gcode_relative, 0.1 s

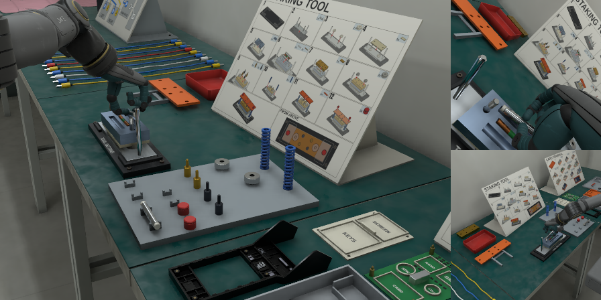R 448 54 64, 0 -1 -100, 100 0 0, 0, tips 15 30 90, 16 48 91, 6 38 54. Base. Camera 176 -867 434, 41 81 -42, 89 -45 1

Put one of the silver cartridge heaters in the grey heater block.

G91 G1 X0.1 Y-0.2 Z-3.3 A0.0 B0.0 C0.6 S0.0
